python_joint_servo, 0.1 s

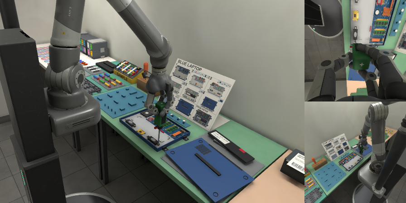R joints -35 9 -68 135 5 46 -58, 384 -177 205, 7 0 -100, 100 2 7, 35, tips 0 -17 173, 30 13 175, 0 41 179, -30 -9 170. Torso joints 785. Base. Camera -224 -868 737, 56 68 -47, 79 -61 5
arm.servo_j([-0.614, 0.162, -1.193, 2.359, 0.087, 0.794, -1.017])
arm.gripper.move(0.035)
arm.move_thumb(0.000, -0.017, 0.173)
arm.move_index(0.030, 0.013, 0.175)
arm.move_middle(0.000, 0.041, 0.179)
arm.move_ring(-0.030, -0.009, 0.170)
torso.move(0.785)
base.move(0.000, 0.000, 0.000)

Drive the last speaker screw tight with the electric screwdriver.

arm.servo_j([-0.590, 0.180, -1.173, 2.366, 0.122, 0.780, -1.042])
arm.gripper.move(0.020)
arm.move_thumb(0.000, 0.013, 0.157)
arm.move_index(0.030, 0.001, 0.170)
arm.move_middle(0.000, 0.009, 0.171)
arm.move_ring(-0.030, -0.012, 0.169)
